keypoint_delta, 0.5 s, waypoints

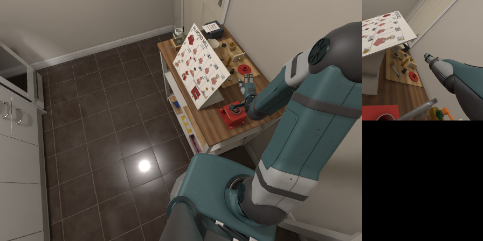R 320 684 453, 11 94 33, 22 -35 91, 30, tips 55 104 74, 27 143 97, 4 154 102. Base. Head 24 66. Camera 1725, 0 91 41, 100 0 0

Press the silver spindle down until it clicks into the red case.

R503545494504491535504483521t501500500i500500500m500500500 B500500500
